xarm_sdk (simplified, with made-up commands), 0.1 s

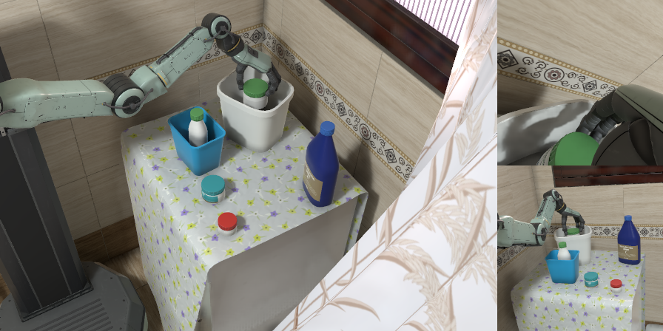R 19 804 205, 0 0 -100, 53 85 0, 71, tips 19 10 149, 27 100 150, 5 102 150, -17 94 145. Camera 1238 19 1374, -58 36 -73, 51 86 2
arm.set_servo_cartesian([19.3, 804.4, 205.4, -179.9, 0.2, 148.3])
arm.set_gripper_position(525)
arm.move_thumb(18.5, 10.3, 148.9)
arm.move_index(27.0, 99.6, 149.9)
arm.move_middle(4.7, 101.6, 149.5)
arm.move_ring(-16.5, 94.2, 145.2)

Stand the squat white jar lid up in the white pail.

arm.set_servo_cartesian([19.6, 803.6, 197.9, -179.9, 0.3, 148.3])
arm.set_gripper_position(417)
arm.move_thumb(19.6, 39.3, 145.9)
arm.move_index(26.5, 80.8, 147.8)
arm.move_middle(5.1, 90.9, 147.7)
arm.move_ring(-16.6, 94.0, 145.2)
